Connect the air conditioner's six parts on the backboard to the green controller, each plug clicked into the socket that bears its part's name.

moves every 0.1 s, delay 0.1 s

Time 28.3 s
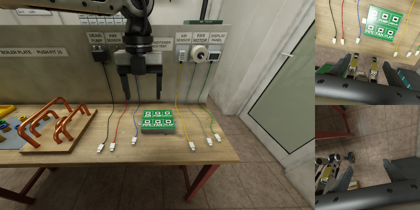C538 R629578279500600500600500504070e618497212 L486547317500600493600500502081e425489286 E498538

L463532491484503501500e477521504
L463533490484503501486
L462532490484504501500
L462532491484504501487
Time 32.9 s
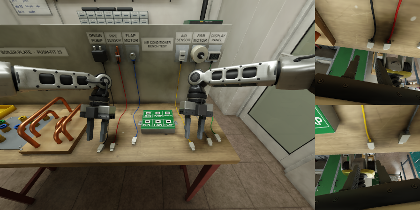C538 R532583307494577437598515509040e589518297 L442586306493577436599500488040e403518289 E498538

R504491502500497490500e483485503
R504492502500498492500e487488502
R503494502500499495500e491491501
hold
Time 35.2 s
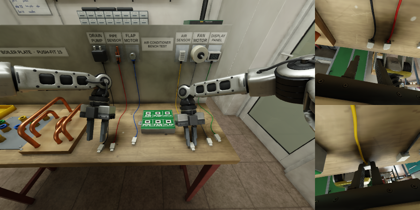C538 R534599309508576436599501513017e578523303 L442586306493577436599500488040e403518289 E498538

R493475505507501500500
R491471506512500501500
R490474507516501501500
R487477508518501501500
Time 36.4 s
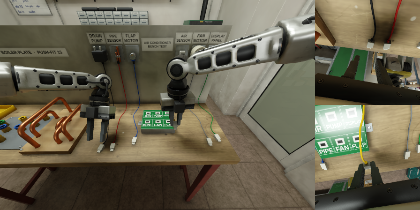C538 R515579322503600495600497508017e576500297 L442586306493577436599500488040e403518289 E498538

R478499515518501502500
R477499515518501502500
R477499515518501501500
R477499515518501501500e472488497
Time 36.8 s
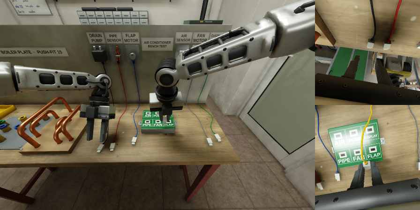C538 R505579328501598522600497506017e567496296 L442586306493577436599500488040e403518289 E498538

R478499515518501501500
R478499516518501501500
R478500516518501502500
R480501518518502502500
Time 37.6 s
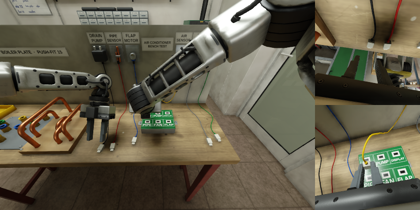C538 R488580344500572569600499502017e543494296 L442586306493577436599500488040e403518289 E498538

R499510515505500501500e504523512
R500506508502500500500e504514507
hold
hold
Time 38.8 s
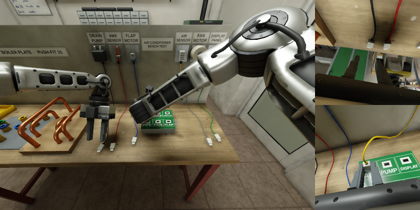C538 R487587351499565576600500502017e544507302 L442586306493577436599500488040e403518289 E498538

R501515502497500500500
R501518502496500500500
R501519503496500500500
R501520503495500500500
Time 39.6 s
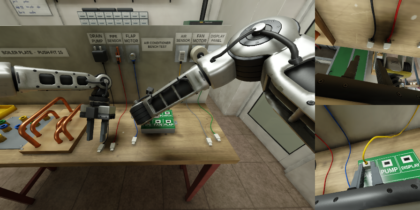C538 R487589351498565576600500502017e545510304 L442586306493577436599500488040e403518290 E498538

R500499499
hold
hold
R500498499501500500515 L500510500500500501497
L501521501500499501493
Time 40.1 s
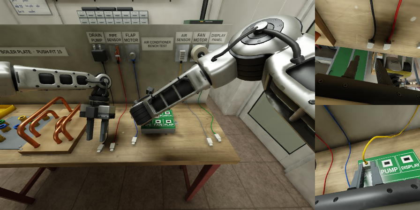C538 R487588350498565576600500502017e545510303 L442586306493577436599499488040e403518289 E498538

L501524501
L500522501500500500497
L500518500
L500513500
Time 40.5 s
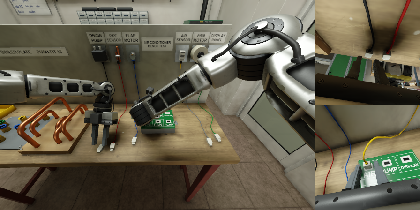C538 R487588350498564577600500502032e545509303 L442595306493576436599500489030e404523291 E498538

L500507500
hold
hold
L500500500501500500470
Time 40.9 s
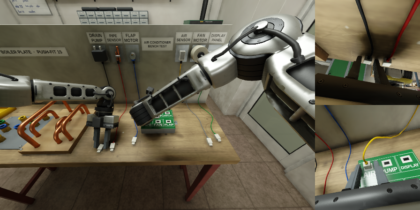C538 R487588350498564577600500502032e545509303 L442598306493576436599500489030e405525292 E498538

hold
hold
hold
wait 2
R501491489499500500500e500488496 L505487503502500500500e501489499
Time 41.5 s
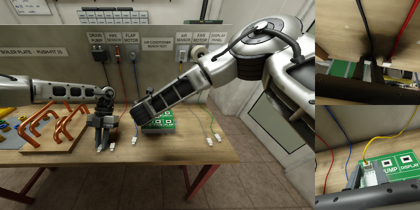C538 R487588350498564577600500502032e545509303 L442598306493577436599500489017e404525291 E498538

R502481478497500499500 L509475506506499500500e500480497
R505477474491500499500 L512471507512499500500
R510481475485499499503 L514473508516499499500
R519487480482499499500 L517476510517499499500
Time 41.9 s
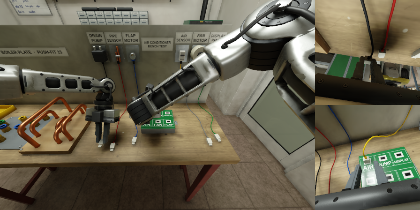C538 R488582343499569573600500502032e548503301 L445590309493583444599501490017e404518290 E498538

R527494485482499499500 L520480511517499499500
R532499490482499499500 L523485514518499499500
R533502492482499499500e536500495 L525490515518499499500
R533503493482499499500 L527495515518499499500e510486501
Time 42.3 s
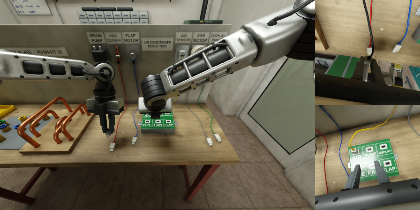C538 R497578336499584555600499504035e563499299 L452582313495593465600502492017e403510287 E498538

R533502493482499498500 L527498516518499499500e511487502
R533502492482499498500 L527499516518499498500e512489503
R532502492482499499500 L527499516518499498500
R533502492482499499500 L526499515518498499500
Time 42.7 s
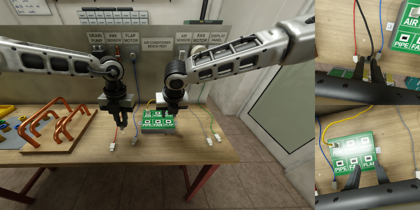C538 R513579332500596527600498506035e577501296 L466580321497600495600503494017e408505288 E498538

R533502493482499498503 L527499516518498499500
R533502492482499498500 L527500516518499499500
R533502492483499498500 L526500516518499499500
R533502492483499498500 L527499515518499499500
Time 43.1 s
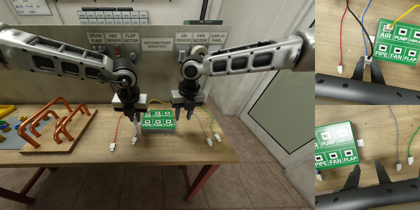C538 R528580329502600500600498508038e587506294 L478580327498597522600503497017e416501290 E498538

R533502493482499498500 L527499515518499499500
R532502493482500498500e506508499 L527500516518499499500
R532502492482500498500e505507499 L526500517518499499500
R533501492482499499500e505509500 L524500519518499499500
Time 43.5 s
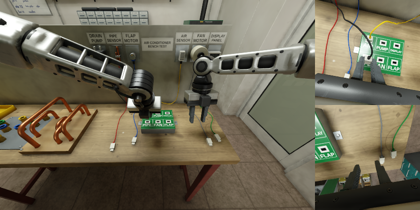C538 R542581325504596473600498509038e592511293 L489579334498588548600502500017e427499293 E498538

R533502492482499499500 L522501521517499499500
R532504493483499498500 L515504525517499499500
R531507493483499498503 L508507526516499499500e520509505
R526513494486499499500 L503510522510499499500e513511505
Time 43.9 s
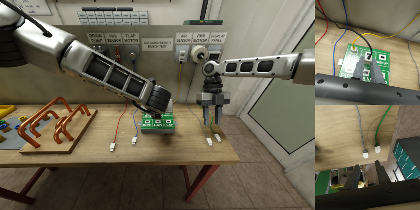C538 R556582322506585448599500511038e594515294 L498580344498572569600501502017e439501296 E498538

R520517495491499499500 L501510515505500500500
R511512497496499499500 L499507508
R504504499499500499500
hold
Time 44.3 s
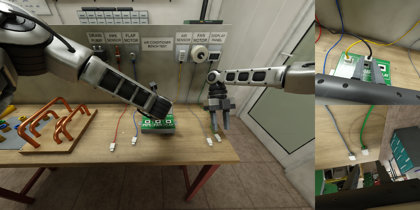C538 R565587320508577436599500512041e594521295 L499584351498565576600500502017e443505298 E498538

hold
L500504499501500500500
L501507498502500500500
L501508498
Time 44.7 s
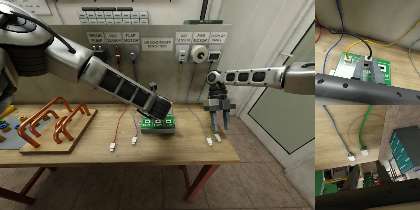C538 R566587320508577436599500512041e594521295 L499585351498565576600500502017e443506298 E498538

L500507499
L500508500
L500509500498500500500
L500511501
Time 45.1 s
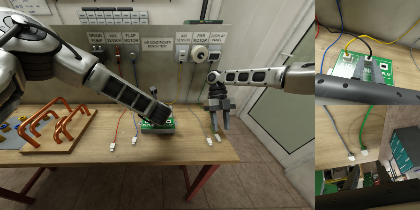C538 R566587320508577436599500512041e594521295 L499588351498563577600500502017e445508299 E498538

L500514501497500500500
L500515502497500500500
L500517503496500500500
L500519503495500500500
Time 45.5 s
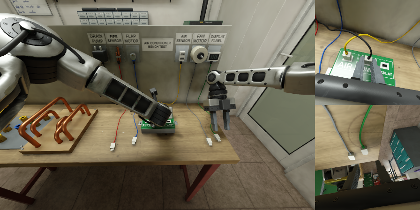C538 R566587320508577436599500512041e594521296 L500589351498564577600500502017e445510300 E498538

hold
L500513501496500500500
L500506500498501500500
L500501499500501500500
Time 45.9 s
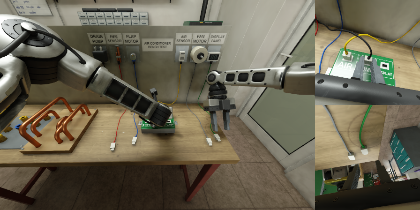C538 R566587320508577437599500512041e594521296 L500589352498564577600500503017e445510301 E498538

L500499499
L500498499500500500500
hold
hold
R499513499500500500494 L500498499500500500515
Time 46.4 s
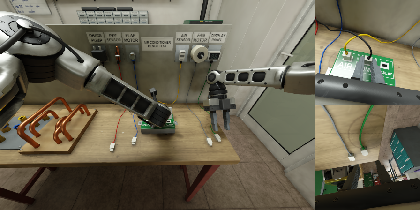C538 R565587320508577436599500512041e594521295 L499589350499563577600500502017e444509299 E498538

R498526499500500500489
R499527500
R500521500e496508503
R500512500e497503502
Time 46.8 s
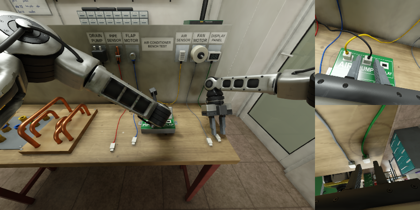C538 R565595320508576436599500512030e593525297 L499589350499564577600500502032e444509299 E498538

hold
hold
R500500500500500500470
hold
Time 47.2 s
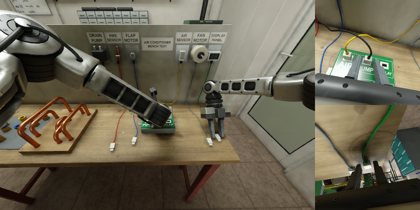C538 R565598320508576436599500512030e592526297 L499589350499564577600500502032e444509299 E498538

hold
hold
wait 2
L500490489498500500500
R499498501501500501500 L500481478495500501500
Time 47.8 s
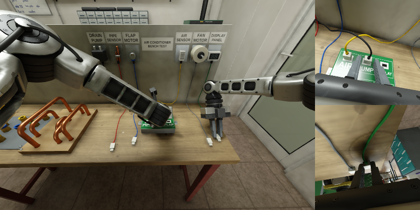C538 R565598320508576436599500512017e592526297 L499589350499563577600500502032e444509299 E498538

R495488502504500501500 L499481478490500501500
R492476503507500500500 L499487483484501501503
R489473504511501500500 L497490485481501501500
R488475504515501501500 L496491486481501500500
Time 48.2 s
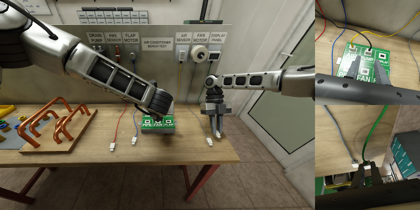C538 R563591321507581442599499512017e594522296 L499581341498577564600502501035e440501296 E498538

R486478505517501502500e512478486 L494493487481501500500
R483481507518501502500 L491495487481501501500
R479485508518501501500 L488497488481502501500
R477489509518501501500 L488499488481502501500
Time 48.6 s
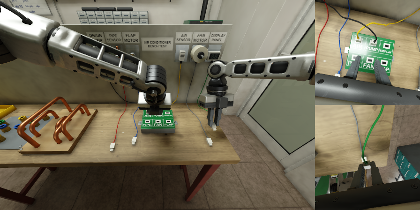C538 R556582323505594466599499510017e599513290 L496578335498592540600502499035e433499295 E498538

R476493510517501501500 L487500489481501501500
R476497510517501502500 L487500489481501501503
R475498510518501502500 L487499489481501501500
R475499509518501501500e494489500 L487499489481501501500
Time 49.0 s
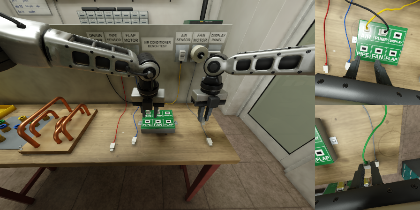C538 R545580327503600492600498508017e599509288 L490577330498599512600502496038e428503295 E498538

R475499510518501501500e491488502 L487500489481501501500
R475500510518501502500 L487500489481501501500
R475499510518501502500 L487500489481501501500
R475499510518501501500 L487500489481501501500
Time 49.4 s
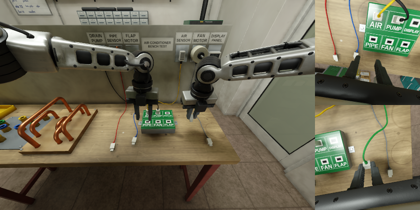C538 R534580332501598519600498506017e595505289 L485577325497599483600502494038e426509297 E498538

R475499510517501501500 L487500489481501501500
R475499510517501501500 L487501489481501501500
R475500510518501502500e478494509 L487503489481502501500e506512504
R476500510518501502500 L487504489482502501503
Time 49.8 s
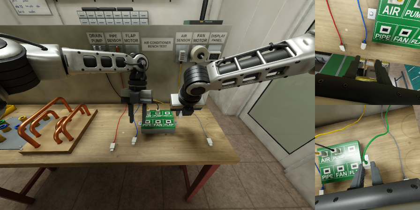C538 R524579336500591541600498504017e588503292 L479577321496591459600501492038e426515299 E498538

R477500513518501501500 L488509489484501502500
R480502517518501501500 L489514490487500501500
R486504522518501502500 L493511494492500501500
R492506524516501502500
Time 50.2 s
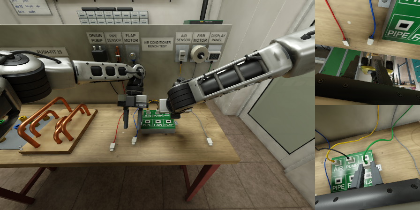C538 R514579341499577564600499503017e578503297 L474581316494578438599500490041e428521301 E498538

R496508520511501501500e489511508
R498510514505500500500e492508505
R500507508
hold
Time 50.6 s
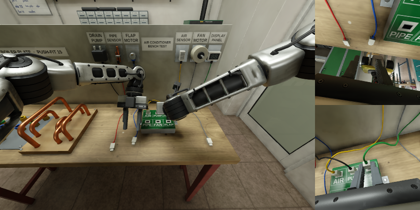C538 R512583350499565576600500502017e573508301 L474582316493577436599500490041e428522301 E498538

hold
hold
R500505500
R500510500
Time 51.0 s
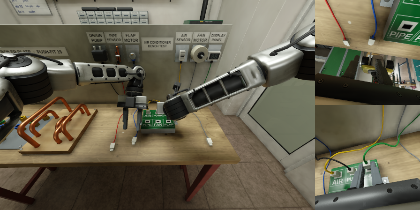C538 R512584350498565576600500502017e573508301 L474582316493577436599500490041e428522301 E498538

R500511501
R500509501
R500511501499500500500
R500515502497500500500
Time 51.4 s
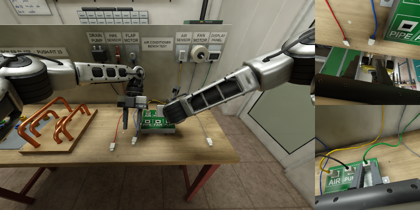C538 R512587351499564577600500502017e572511302 L474582316493577436599500490041e428522301 E498538

R500519503496500500500
R500521503495500500500
R500519503e503514503
Re504516503
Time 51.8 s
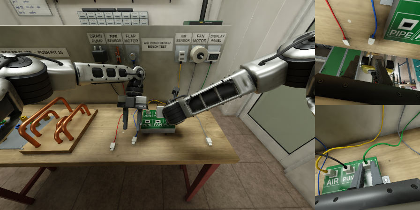C538 R512589352499565576600500501017e572513304 L474582316493577436599500490041e428523302 E498538

R500512502497499500500
R500505501499499500500
R500501500
R500498499500500500500
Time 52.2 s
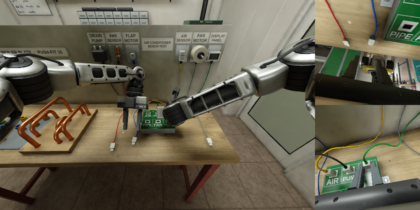C538 R512589351499564577600500502017e574515303 L474582316493577436599500490041e428523301 E498538

hold
hold
R500498500501500500515
hold
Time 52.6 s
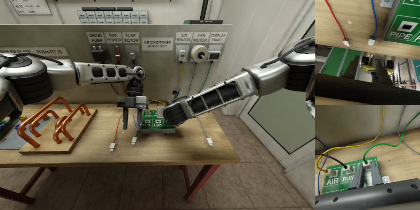C538 R512589351499564576600500502018e574515303 L474582316493577436599500490041e428522301 E498538

R500499499
hold
hold
hold
R500490488498500500500 L500510500500501499500
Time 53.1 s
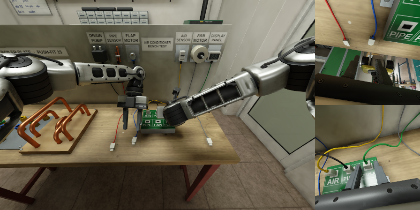C538 R512588351499564577600500502032e574515303 L474582316493577436599500490041e428523301 E498538

R500480477495500500500 L501518500
R502479476489500500500e509478490 L501514500
R505484479484500500503
R509489481481500500500
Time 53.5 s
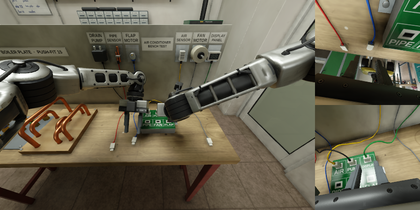C538 R513581342499572569600500502032e577509300 L474587316493577436599499489041e429525301 E498538

R512493483481501500500
R516497486481501500500
R518500487481500500500
R520502488481500500500
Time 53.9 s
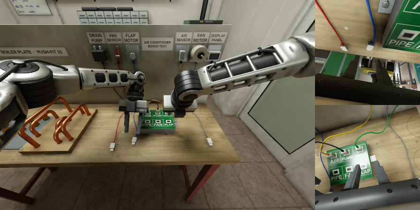C538 R518578336499587549600501501035e584505296 L474587316493577436599499489041e429525301 E498538

R520502489481501500500
R520503489480501500500e512504495
R520503489480500500503
R520502488481500500500
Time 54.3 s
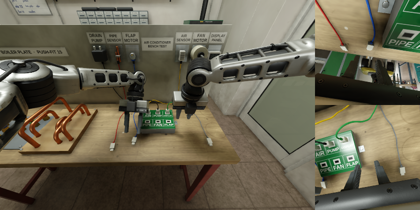C538 R526579330499598522600501500035e591507292 L474587316493577436599499489041e429525301 E498538

R520502488481500500500
R520502489481500500500
R520503489481501500500
R520502489481501499500
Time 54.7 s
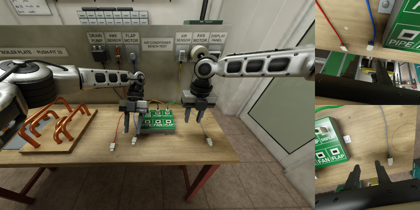C538 R536580325498599489600501499038e595511291 L474587316493577436599499489041e429526301 E498538

R520502488481500499500
R519503488482500500500
R520504489481501500500e499508503
R520504489481500500500
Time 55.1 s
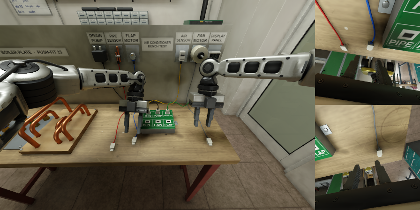C538 R545581320498592462600501498038e597515292 L474587316493577436599499489041e429526301 E498538

R518506489482500500503
R517513490484500499500
R515517492488500499500
R509512495493500500500
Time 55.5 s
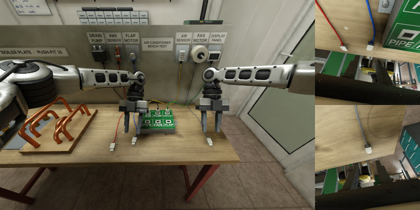C538 R553585315499579439600500498041e596521294 L474587316493577436599499489041e429526301 E498538

R504504498
hold
hold
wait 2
L500514499499500501494
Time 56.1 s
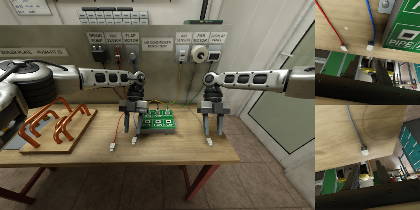C538 R555587314498577436600500498041e596523294 L474587316493577436599499489041e429526301 E498538

L501527498499499501489
L501528499
L500520500
L500511500
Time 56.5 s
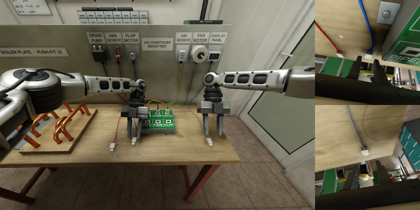C538 R554587314499577436600500498041e596523294 L474596315493576435599500490030e430531302 E498538

hold
hold
L500500500501500500470
hold
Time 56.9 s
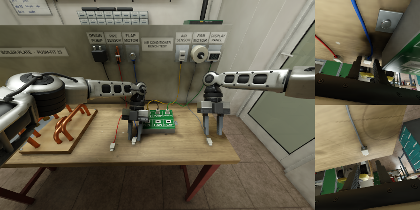C538 R554587314498577436600500498041e596523294 L474599315493576435599500490030e431532302 E498538

L499500500500500500500
hold
L500500500
hold
